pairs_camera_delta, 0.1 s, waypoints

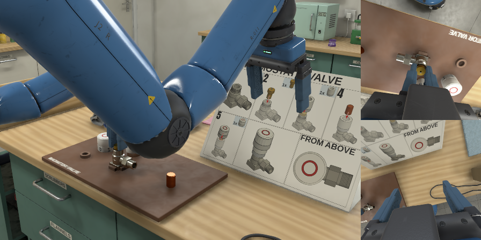R 192 -44 780, 18 83 53, 69 28 -67, 94. L -159 59 1023, -2 93 36, -81 -22 54, 20. Camera 503, 1 -93 -36

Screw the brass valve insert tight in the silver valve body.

R: position x=-1 y=+0 z=+0 | L: position x=+0 y=+0 z=+0 rotation rx=+0.0 ry=+1.9 rz=+0.7 grip=+10
